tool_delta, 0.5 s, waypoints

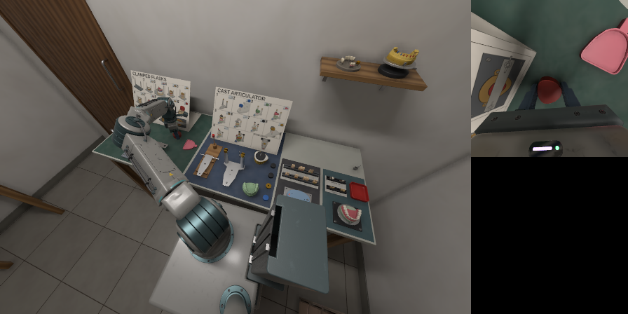R -370 719 709, -1 100 0, 30 0 -95, 47. Base. Head -74 54. Camera 733, 0 80 59, 100 0 0

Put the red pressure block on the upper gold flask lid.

R480509417500500507490 B500500500
